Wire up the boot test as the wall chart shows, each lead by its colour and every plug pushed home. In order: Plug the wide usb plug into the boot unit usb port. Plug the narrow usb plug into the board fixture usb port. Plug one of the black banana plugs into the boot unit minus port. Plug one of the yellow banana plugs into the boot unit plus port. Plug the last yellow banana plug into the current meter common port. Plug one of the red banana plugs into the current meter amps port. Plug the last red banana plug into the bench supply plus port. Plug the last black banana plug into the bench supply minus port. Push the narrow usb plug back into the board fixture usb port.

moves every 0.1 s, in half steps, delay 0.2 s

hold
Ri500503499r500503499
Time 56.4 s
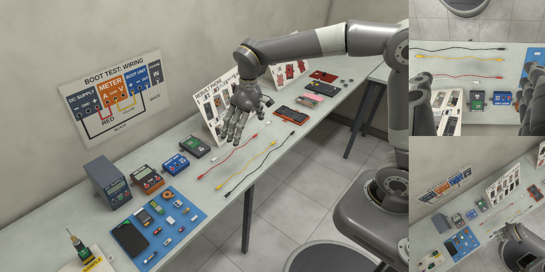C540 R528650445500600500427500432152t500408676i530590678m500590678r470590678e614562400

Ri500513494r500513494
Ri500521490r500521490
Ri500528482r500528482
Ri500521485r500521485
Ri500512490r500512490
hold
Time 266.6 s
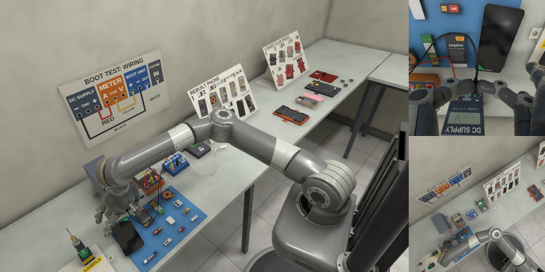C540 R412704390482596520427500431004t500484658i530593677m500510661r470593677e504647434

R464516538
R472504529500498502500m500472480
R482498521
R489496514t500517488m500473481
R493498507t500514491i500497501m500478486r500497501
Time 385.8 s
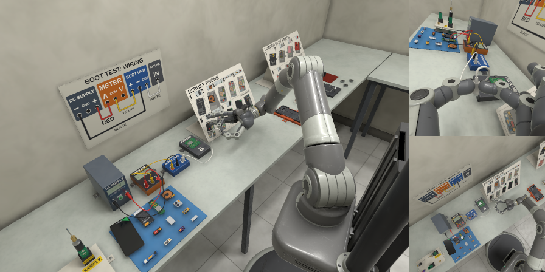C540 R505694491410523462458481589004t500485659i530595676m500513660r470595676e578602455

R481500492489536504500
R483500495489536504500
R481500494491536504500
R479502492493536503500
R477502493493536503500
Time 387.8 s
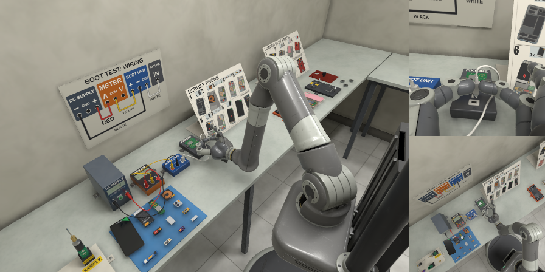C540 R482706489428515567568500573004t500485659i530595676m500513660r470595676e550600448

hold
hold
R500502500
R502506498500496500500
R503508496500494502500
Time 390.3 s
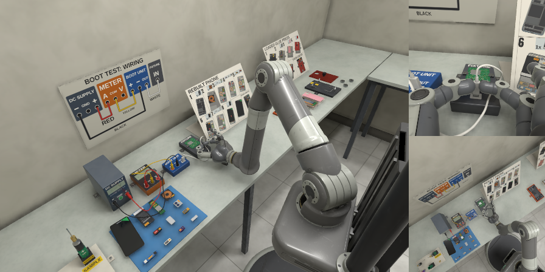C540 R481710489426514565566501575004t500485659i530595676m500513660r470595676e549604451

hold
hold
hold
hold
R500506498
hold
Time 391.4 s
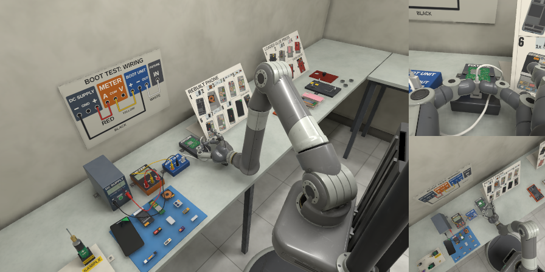C540 R481711489425513565566501575004t500485659i530595676m500513660r470595676e549605451

hold
hold
R500508500
hold
hold
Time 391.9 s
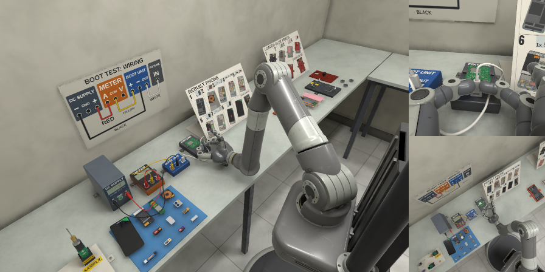C540 R482712488426514565566501575004t500485659i530595676m500513661r470595676e549605451

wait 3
R500502500
R500500500t500514490m500479487
Rt500505497m500492496
Rt500499500m500501500
Rt500498500m500502500
Rt500496500m500504500
Rt500494500i500502499m500505500r500502499
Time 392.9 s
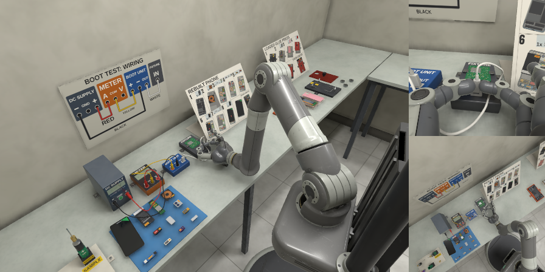C540 R482712488426514565566501575005t500485659i530595676m500513661r470595676e549605451

Rt500493500i500514492m500505500r500515492
Rt500495500i500520489r500517491
Ri500518490r500516490
Rt500499499i500513491r500516489
R500498500i500511491r500513490
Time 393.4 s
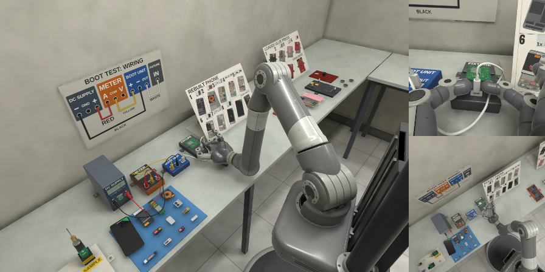C540 R481712488426514565566501575017t500478658i530610668m500519661r470609669e549605451

R500492500500502500500i500509493r500510492
R500486500500504500500i500507495
R498484502500504500500r500504496
R497484504500506498500
R494488509500508498500
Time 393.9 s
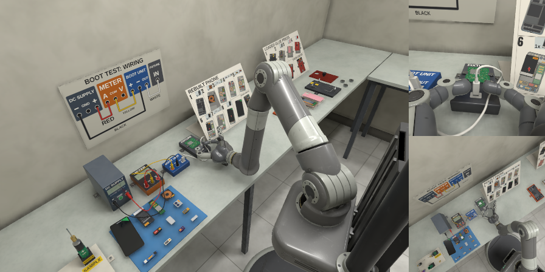C540 R481710489427514567567501574018t500478657i530625657m500519661r470620661e549603450

R492494509500508500500i500502498
R495498505i500502498
R500500502
hold
Rt500505500i500502498m500494499r500504497
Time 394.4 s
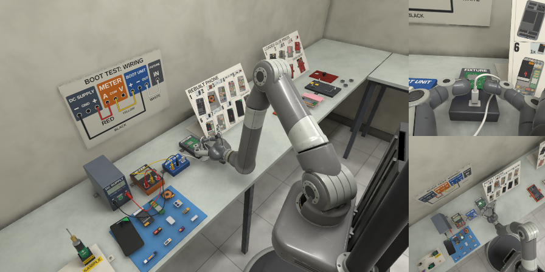C540 R480708491431514571571501570018t500478657i530623659m500519661r470621660e548601448

hold
hold
Rt500504500m500495500
Rm500495500
Rt500503500
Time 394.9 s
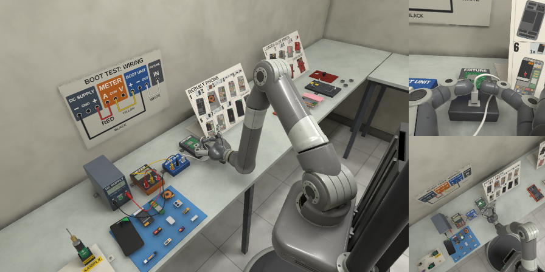C540 R480708491430514570571501570008t500482657i530622659m500514660r470624657e548601448

Rt500504500m500495500
Rt500504500m500495500
Rt500504500m500495500
Rt500500499m500499499
Rt500504498i500501499m500494497r500498502
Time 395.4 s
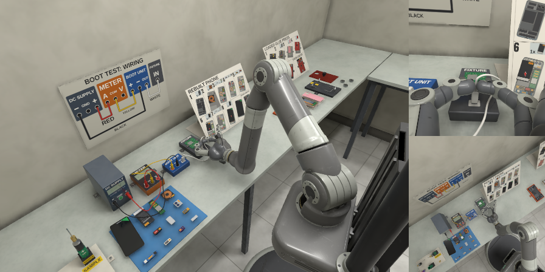C540 R480708491430514570571501570000t500486658i530622659m500509661r470625657e548601448

Ri500499500m500494496r500496504
R502502498
R505506495t500504498e505506507
R507510493i500502498
R507510497
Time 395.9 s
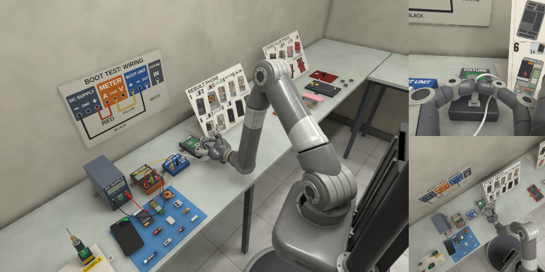C540 R481708490430514570571501570000t500486658i530617663m500508660r470621660e548601449

R502508500
R500508500m500493497
R498510498t500505497i500504497m500493496r500499501
R499510496500500498500
R498512498t500506497i500503497m500491495r500498501
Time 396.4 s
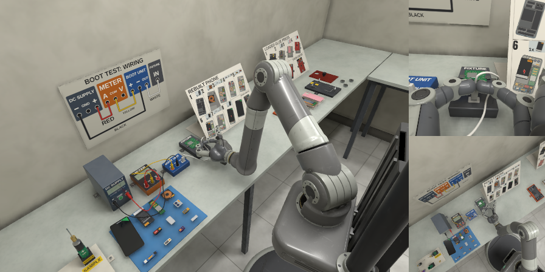C540 R481709490430514571571501570000t500486658i530616665m500508660r470621661e548603449

R500512500
R502514500t500506496i500499500m500490494r500498501
R502510500t500507496i500495503m500489494r500495504
R502510500i500494504m500488493r500494505
hold
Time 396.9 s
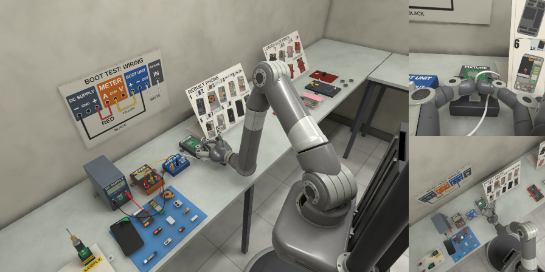C540 R481709489430514571571500570000t500486658i530617663m500508660r470618662e547603450

R502508500t500508495i500496503m500487492
R502502500
R502500500t500509494i500497502m500485491
hold
Rt500510494i500497502m500484490
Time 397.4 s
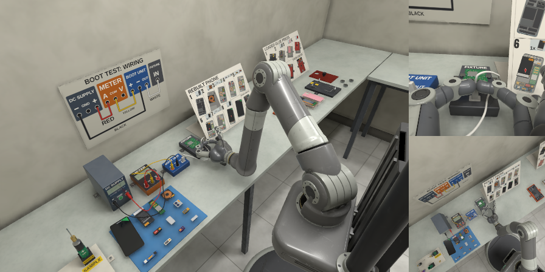C540 R481709489430514570571500570000t500486658i530611667m500508660r470612667e548603449

hold
Rt500511493i500497502m500482489r500499501
Rt500510494i500500501m500485490r500500499
Rt500502497i500507495m500496495r500505496
R500500500t500494499i500515489m500509499r500509492
Rt500491500m500513500r500514489
Rt500490500i500511491m500515501r500511491
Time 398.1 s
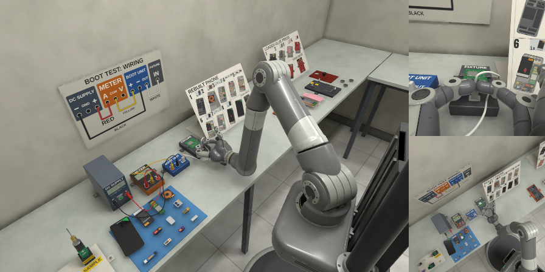C540 R481709490431514571571500570000t500486658i530611668m500508660r470611668e547603449

Rt500492501m500508501
Rt500496500r500505496
Rt500499500r500505496
R505498497t500501500
R511496488
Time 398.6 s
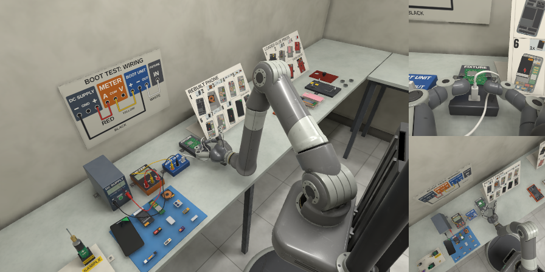C540 R481709490431514571571500570022t500476658i530624657m500521660r470622660e547603449

R518492481
R525486476r500502498
R530476469
R535464464e520466481
R536454462e527456475
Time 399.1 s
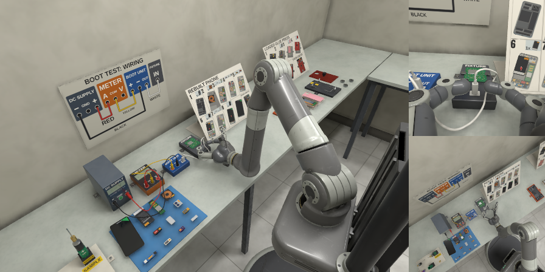C540 R486707485431515571571500570021t500477658i530624657m500521660r470623659e549599447

R532454472r500503497
R515472485
R503492496
hold
hold
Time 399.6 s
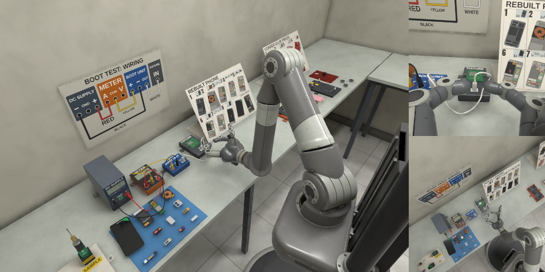C540 R493697477431515571571500570021t500477658i530624657m500521660r470622659e554590441

hold
R493506495498494498500
R484512489497486495500
R477516483493478493500
R472520478492472488500
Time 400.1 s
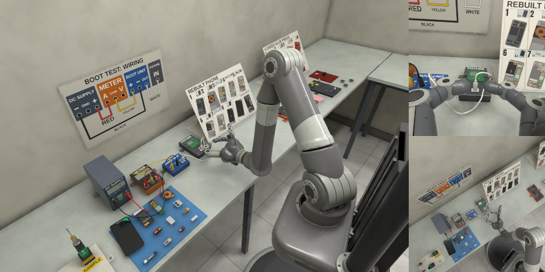C540 R492698477428516568569500573021t500477658i530624657m500521660r470622659e554590442

R470522474492470488500
R470522476492470488500
R475518481492476488500
R482512486494482491500
R491506492
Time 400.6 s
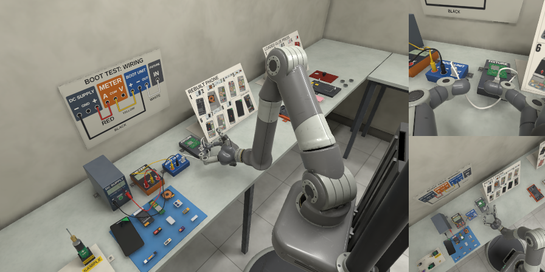C540 R484704470416527546548499588021t500477658i530624657m500521660r470622659e556587440

hold
hold
R500488500498500498500
R500472500499500496500
R500454498497500493500e521446445
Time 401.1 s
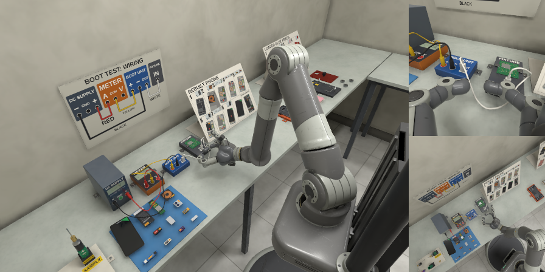C540 R482705468414531541543500590021t500477658i530624657m500521660r470622659e556585438

R500444500496500491500
R500436500496500489500
R498434500494500489500
R498434500494500489500
R500438502496500489500
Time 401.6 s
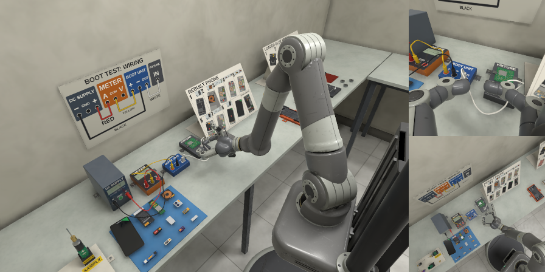C540 R482691468417539539543500590021t500477658i530624657m500521660r470622659e563569417

R500452502498500491500
R500466500497500493500
R500482500
hold
hold
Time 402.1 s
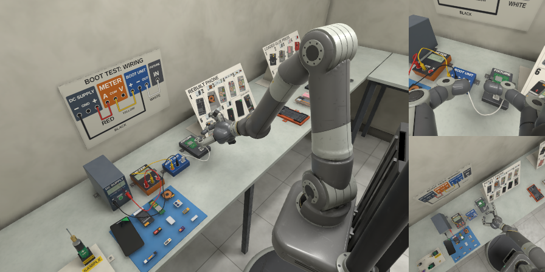C540 R482678469420546538543500590021t500477658i530624657m500521660r470622659e568562400

hold
hold
hold
hold
hold
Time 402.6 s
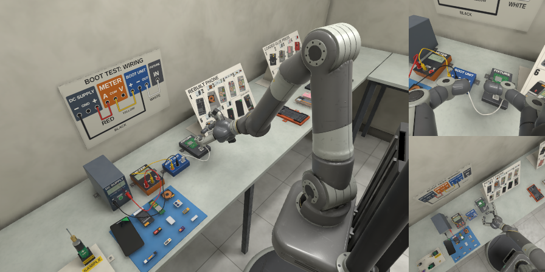C540 R482678468420547538543500590021t500477658i530624657m500521660r470622659e568562400

hold
hold
hold
hold
hold
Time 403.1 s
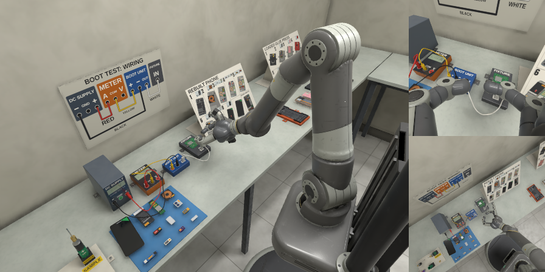C540 R482678468420547538543500590021t500477658i530624657m500521660r470622659e568562400

done
